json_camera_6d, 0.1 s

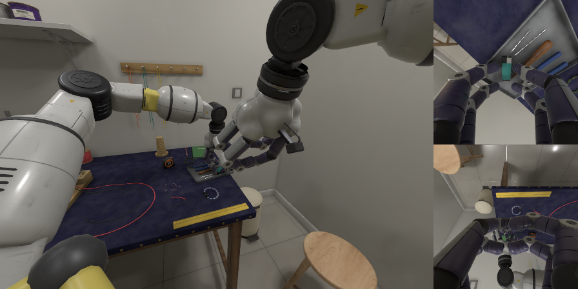R 96 56 465, -10 69 72, -96 14 -26, 0, tips 0 0 234, 29 18 173, -29 18 173, -29 -18 173. L 20 126 905, 7 84 54, -94 -13 32, 32, tips 29 29 234, 29 -29 235, -29 -29 234, -29 29 235. Camera 486, 0 -93 -36
{"right": {"position": [0.096, 0.056, 0.465], "rotation": [0.278, 0.712, -0.645, -0.956, 0.137, -0.261], "gripper": 0.000, "thumb": [0.000, 0.000, 0.234], "index": [0.029, 0.018, 0.173], "middle": [-0.029, 0.018, 0.173], "ring": [-0.029, -0.018, 0.173]}, "left": {"position": [0.020, 0.126, 0.905], "rotation": [-0.334, 0.529, -0.781, -0.940, -0.128, 0.316], "gripper": 0.032, "thumb": [0.029, 0.029, 0.234], "index": [0.029, -0.029, 0.235], "middle": [-0.029, -0.029, 0.234], "ring": [-0.029, 0.029, 0.235]}}

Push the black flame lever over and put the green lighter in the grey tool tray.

{"right": {"position": [0.096, 0.056, 0.465], "rotation": [0.278, 0.712, -0.645, -0.956, 0.137, -0.261], "gripper": 0.000, "thumb": [0.000, 0.000, 0.234], "index": [0.029, 0.019, 0.174], "middle": [-0.029, 0.018, 0.173], "ring": [-0.029, -0.018, 0.173]}, "left": {"position": [0.019, 0.131, 0.907], "rotation": [-0.333, 0.529, -0.781, -0.940, -0.126, 0.316], "gripper": 0.033, "thumb": [0.029, 0.029, 0.235], "index": [0.029, -0.029, 0.235], "middle": [-0.029, -0.029, 0.235], "ring": [-0.029, 0.029, 0.235]}}
